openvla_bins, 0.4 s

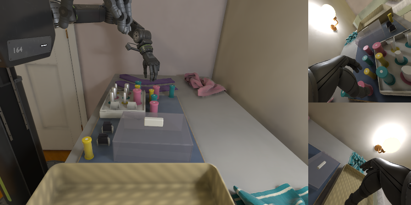R -92 -120 259, -5 90 43, 99 10 -10, 81, tips 13 -10 103, 18 89 104, 3 90 105, -11 90 102, -24 88 86. L -24 -118 808, -4 91 40, -53 -36 76, 48, tips 12 -9 104, 20 -70 106, 6 -70 106, -8 -34 54, -18 -33 50. Base. Camera 1143, 5 -90 -43

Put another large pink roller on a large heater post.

128 128 128 128 128 128 255 128 128 128 128 128 128 128 128 128 128 128 128 128 128 128 143 141 141 128 136 130 155 128 128 128 128 128 128 128 128 128 128 128 128 128 128 128 128 128 128
